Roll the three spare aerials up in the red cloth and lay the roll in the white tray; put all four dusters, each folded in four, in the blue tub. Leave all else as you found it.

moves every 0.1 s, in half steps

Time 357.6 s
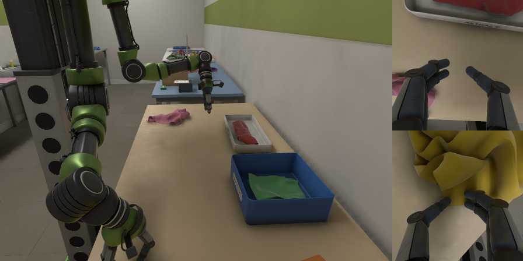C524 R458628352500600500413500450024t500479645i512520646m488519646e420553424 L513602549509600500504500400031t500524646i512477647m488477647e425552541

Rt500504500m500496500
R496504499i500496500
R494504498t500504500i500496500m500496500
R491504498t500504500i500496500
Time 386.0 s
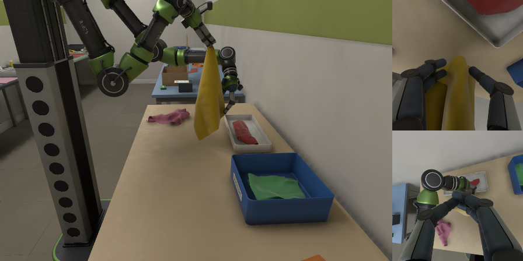C524 R511520513560577524505527404000t500496643i512498644m488505646e424548469 L525592519471594483551500414041t500529645i512472647m488472647e448533561

Li500505500m500505500
Lt500495500i500505500m500505500
Lt500496500i500505500m500505500
Lt500496500i500505500m500505500
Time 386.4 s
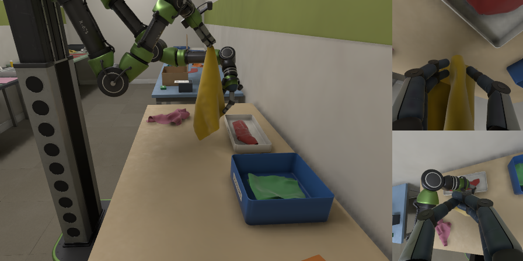C524 R511520513560576524505527404000t500496643i512498644m488505646e424548469 L525592519471594483551500414029t500524645i512477647m488478647e448533561

Lt500496500i500505500m500505500
Lt500496500i500505500m500505500
Lt500496500i500505500m500505500
Lt500496500i500505500m500505500
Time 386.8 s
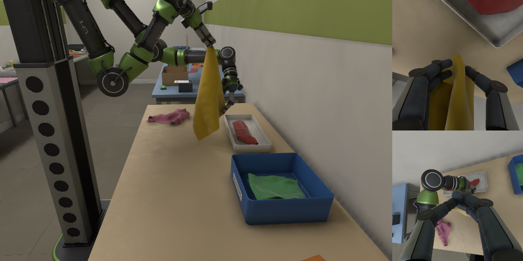C524 R511520513560577524505527404000t500496643i512498644m488505646e424548469 L525592519471594483551500414019t500519645i512483647m488484647e448533561

Lt500496500i500505500m500506500
Lt500496500i500505500m500506500
Lt500496500i500505500m500506500
Lt500496500i500505500m500506500
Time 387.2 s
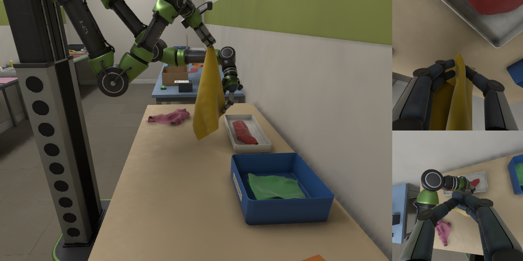C524 R511520513560576524505527404000t500496643i512498644m488505646e424548469 L525592519471594483551500414009t500515645i512489647m488490647e448533561

Lt500496500i500505500m500506500
Lt500496501i500505500m500506500
Lt500496501i500505500m500506500
Lt500495500i500506500m500506500
